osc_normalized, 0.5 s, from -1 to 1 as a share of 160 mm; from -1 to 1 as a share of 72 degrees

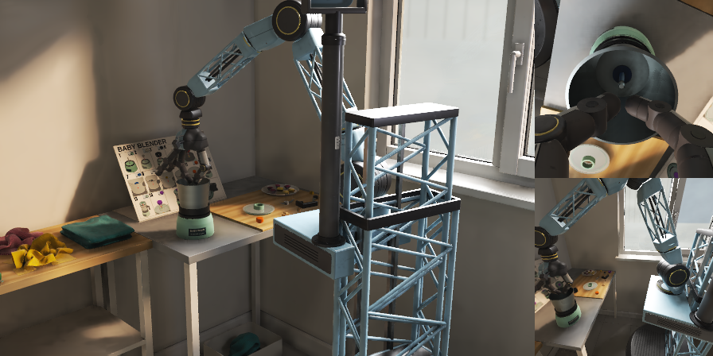R 603 291 204, 0 0 -100, 86 50 0, 4, tips 0 -15 175, 30 122 159, 0 12 176, -30 123 159. Base. Camera -1301 1128 776, 83 -49 -27, -51 -86 0

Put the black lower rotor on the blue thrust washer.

[0.036, -0.242, 0.239, 0.000, 0.005, 0.043, 0.88, 0.000, -0.041, 0.017, 0.000, 0.041, -0.035, 0.000, 0.063, 0.021, 0.000, 0.039, -0.034, 0.000, 0.000, 0.000]
